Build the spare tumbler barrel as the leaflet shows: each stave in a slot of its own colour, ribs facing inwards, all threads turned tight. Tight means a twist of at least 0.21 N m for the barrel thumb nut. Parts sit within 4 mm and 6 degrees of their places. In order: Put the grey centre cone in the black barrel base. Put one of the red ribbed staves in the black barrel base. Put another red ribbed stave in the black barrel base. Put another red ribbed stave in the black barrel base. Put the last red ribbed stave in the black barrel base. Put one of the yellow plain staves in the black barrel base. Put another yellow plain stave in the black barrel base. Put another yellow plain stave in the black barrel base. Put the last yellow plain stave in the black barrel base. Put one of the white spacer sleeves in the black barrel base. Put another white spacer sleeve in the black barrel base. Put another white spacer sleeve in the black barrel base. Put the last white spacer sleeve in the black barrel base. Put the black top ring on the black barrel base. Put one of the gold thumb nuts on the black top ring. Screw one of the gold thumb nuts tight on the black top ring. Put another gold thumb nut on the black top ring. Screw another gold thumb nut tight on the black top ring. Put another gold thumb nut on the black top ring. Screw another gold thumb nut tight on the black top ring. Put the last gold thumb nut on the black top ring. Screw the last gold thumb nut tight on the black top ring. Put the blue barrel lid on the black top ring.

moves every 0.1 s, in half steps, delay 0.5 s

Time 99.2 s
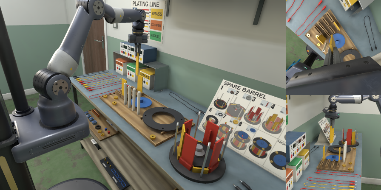C527 R497573524500600500598500520005e444504460

R563492390498550499500
R563494390498552499500
R563492390500552500500
R565492389500550500500
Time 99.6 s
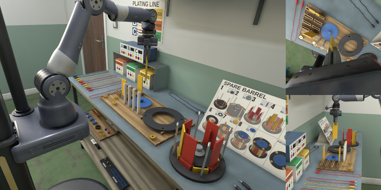C527 R510572500500600500598500481005e446499448

R565492389500550500500
R563494390498550499500
R565494389498552499500
R563492390500552500500
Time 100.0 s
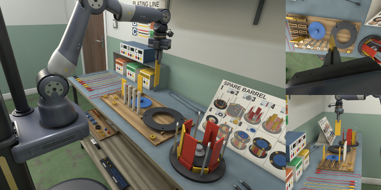C527 R524570477500600500584500446005e450497439

R562492389500550500500
R561494391500550500500
R562496392498550499500
R562500397497548500500
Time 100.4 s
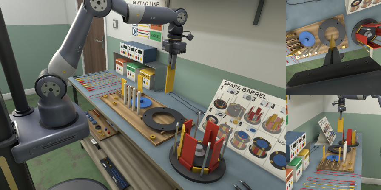C527 R538569453500600500557500418005e457499430

R552502410500542500500
R542504424500536500500
R531502443498526499500
R518502464498516499500
